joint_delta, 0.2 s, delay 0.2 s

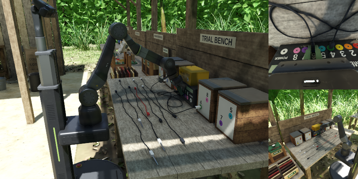R joints -5 35 82 -4 37 8, 666 -17 53, 43 0 -90, 0 100 0, 12. Torso joints 325. Base. Camera 152 -1291 512, 15 94 -30, 99 -17 -3

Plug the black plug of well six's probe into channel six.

R500500500500501500511 B500500500
